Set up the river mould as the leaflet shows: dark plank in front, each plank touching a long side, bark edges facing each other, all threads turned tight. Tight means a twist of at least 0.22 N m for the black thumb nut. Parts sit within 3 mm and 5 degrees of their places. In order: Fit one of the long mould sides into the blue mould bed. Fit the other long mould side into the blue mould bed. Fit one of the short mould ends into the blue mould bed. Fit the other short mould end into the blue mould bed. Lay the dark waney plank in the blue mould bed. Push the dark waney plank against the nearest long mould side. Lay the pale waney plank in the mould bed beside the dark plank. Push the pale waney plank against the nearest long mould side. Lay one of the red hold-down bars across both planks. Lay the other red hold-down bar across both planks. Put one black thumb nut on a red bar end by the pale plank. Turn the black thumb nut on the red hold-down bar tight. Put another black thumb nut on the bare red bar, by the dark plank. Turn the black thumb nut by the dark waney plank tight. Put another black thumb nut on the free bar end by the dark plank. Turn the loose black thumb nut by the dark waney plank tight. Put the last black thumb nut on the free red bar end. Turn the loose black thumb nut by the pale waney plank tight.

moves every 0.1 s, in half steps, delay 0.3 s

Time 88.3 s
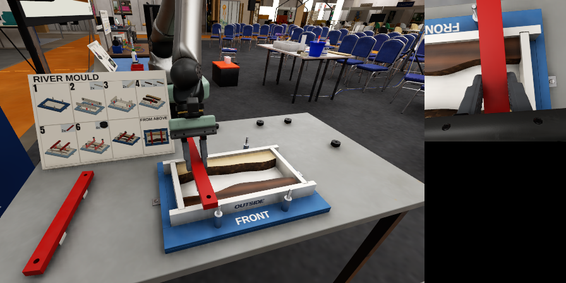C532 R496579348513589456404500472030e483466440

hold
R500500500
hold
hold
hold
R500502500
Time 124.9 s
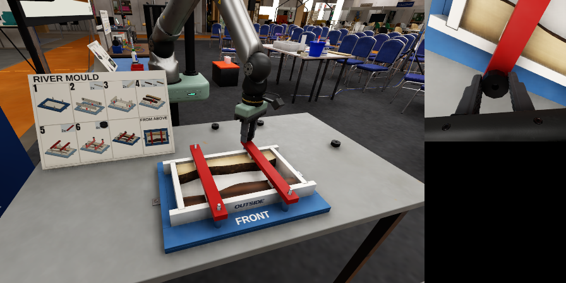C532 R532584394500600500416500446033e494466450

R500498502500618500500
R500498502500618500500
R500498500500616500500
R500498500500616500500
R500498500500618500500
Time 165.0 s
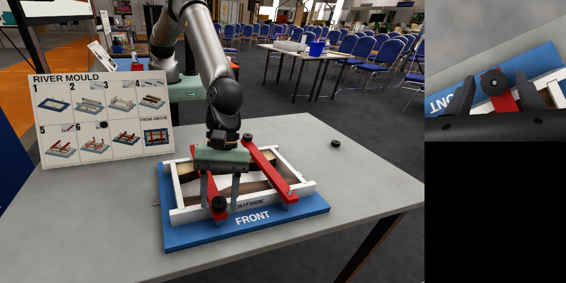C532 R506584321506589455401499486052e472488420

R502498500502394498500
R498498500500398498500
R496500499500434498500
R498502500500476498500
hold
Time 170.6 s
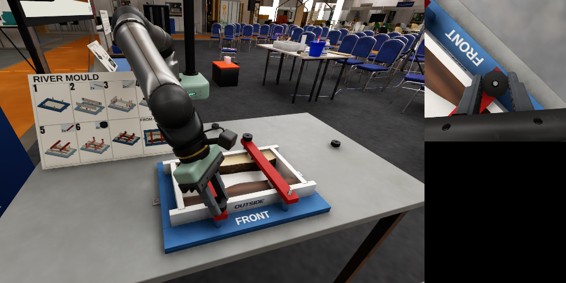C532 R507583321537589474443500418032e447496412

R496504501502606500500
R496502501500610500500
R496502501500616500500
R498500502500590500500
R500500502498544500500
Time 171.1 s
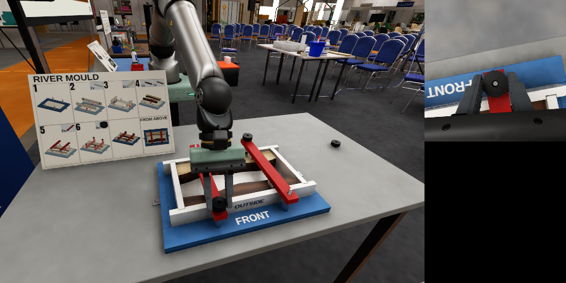C532 R506583321499589455400500503032e480490422

R500500500498486500521
R502502498500428500500e449438498
R502500498500396500500
R502500502500390500500
R507500503502390500500
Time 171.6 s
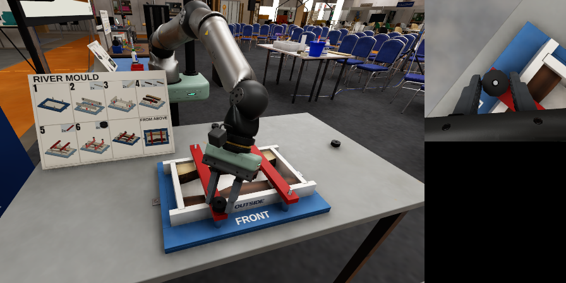C532 R506584321482589458408500539052e484494423

R504500499502394498500
R502498500500396498500
R502496500500394498500
R500498500500396498500
R496502499502430498500
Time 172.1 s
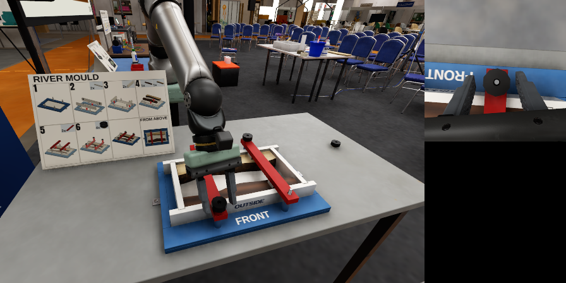C532 R506584321525590463419499442052e451493414

R498502500502472498500
R500500502
hold
hold
hold
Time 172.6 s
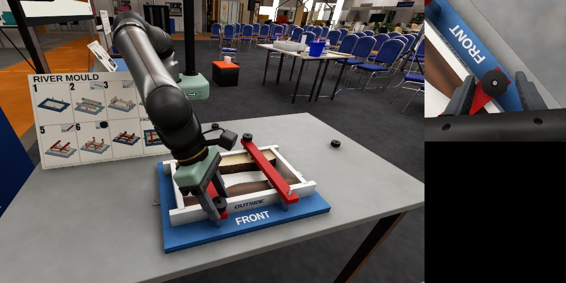C532 R507583322543589485468500405052e444507409

R502500498500546500460
R502500498500590500460
R500498502500604500460
R498500500500604500490
R496500501500604502490
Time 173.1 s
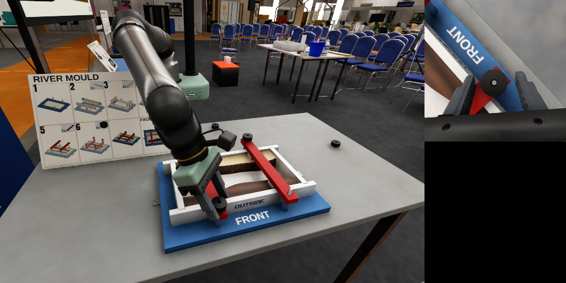C532 R507584321538589476446500416033e446498411

R496500501500606502490
R496500503500608500500e623522534
R496498503500612500500
R499498504500598500500
R501498504500554500500
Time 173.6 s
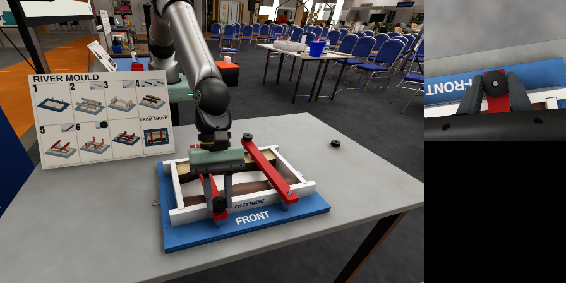C532 R506584321500589455400500500031e478490422

R502498502500498500521
R502498500500438500500
R502500500500398500500
R502502502500388500500
R506502501500390500500
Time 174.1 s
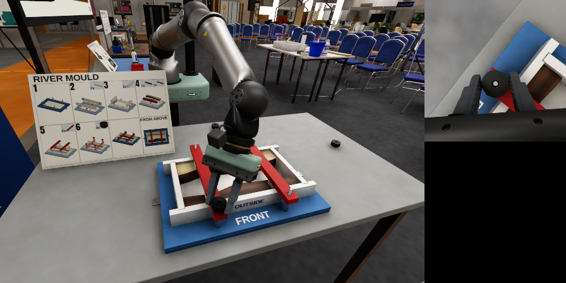C532 R506584321481589459410500543052e484495423

R506500501500394500500
R502498502500396498500
R502496500502394498500
R500498498502392498460
R498502500500422498460
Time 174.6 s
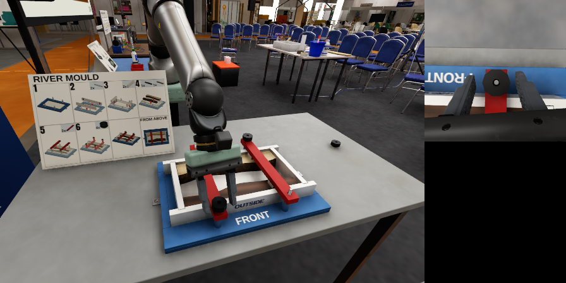C532 R507584321524589462416499446052e452491414

R498502500500468498460
R498502500500520500490
R498502500500570500490
R498504500502598500490
R498504500502604500500
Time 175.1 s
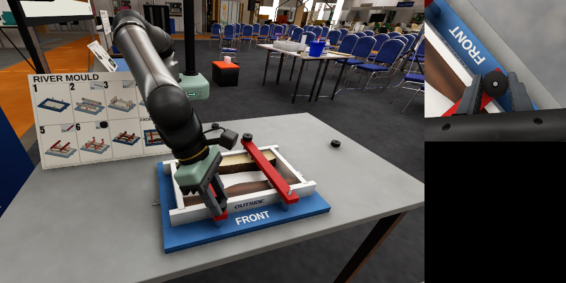C532 R507583321542589483464500407032e444504410

R496504503502604500500
R496504503502604500500e628478541
R494504503502608500500
R494504503502612500500
R497502505502612500500
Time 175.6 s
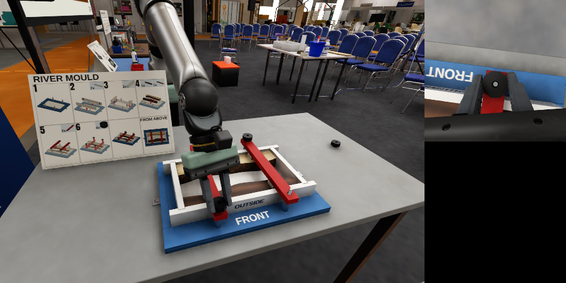C532 R506583321513589456404500471031e469488419

R501502506500574500500
R503502504500522500521
R502502502500460500500
R502502500500410500500e435426496
R500500500500392500500
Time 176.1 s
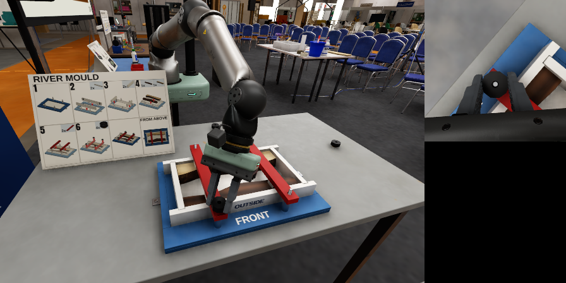C532 R505583321477589461414500552034e488500423

R504500501500392500500
R506500501500394498500
R504498501500394498500
R502498498500396498500
R502498500502394498500
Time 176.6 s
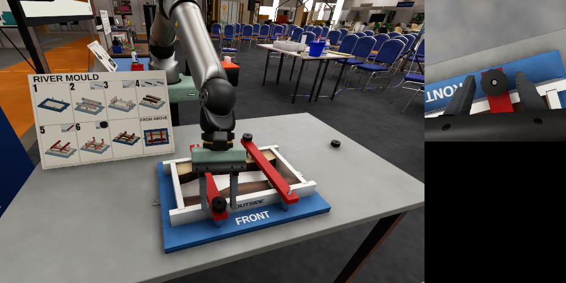C532 R506584321512589457404499470052e462488417

R498498500502406498460
R496500499500448498460
R500502500500498498460
R500502500500552500490
R500504498500590500490
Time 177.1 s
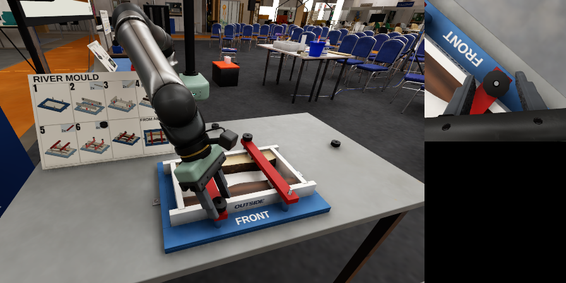C532 R507583321542589484465500406033e443507409

R498504500502602500490
R498506500502604500500
R496506501502604500500
R496504501502606500500e631498539
R496504501502610502500
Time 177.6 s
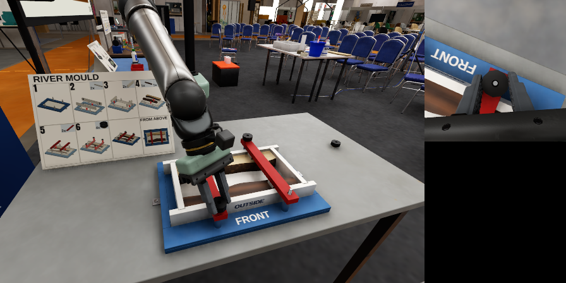C532 R506583321525589462416500446032e458489416

R496502501500616502500
R498502502498592500500
R500502502498544500500
R500502500500488500521
R500502498500436500500
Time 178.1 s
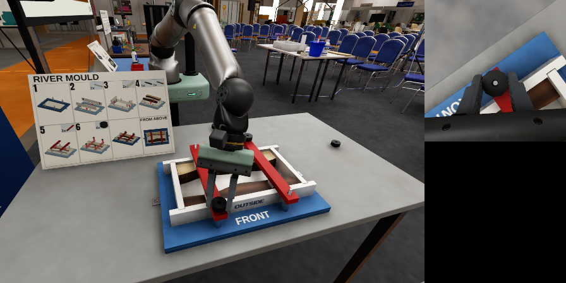C532 R505583321480589460410499543032e487499423

R502502498500406500500e424430489
R504500499500398500500
R504500501500398498500
R504500501502396498500
R504498499500396500500
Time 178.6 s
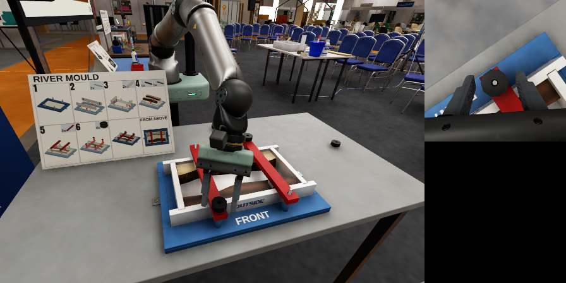C532 R506584321498589455400499504053e474488421

R502498498500396498500
R500496500500420498500
R494498499500462498500
hold
R500502500502500498500
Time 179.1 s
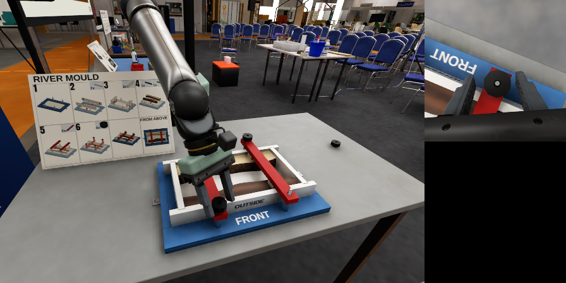C532 R507584321535589472440499420053e445499411

hold
R500500500
R502500500500500500460
R502500500500500500460
R500500500500500500466
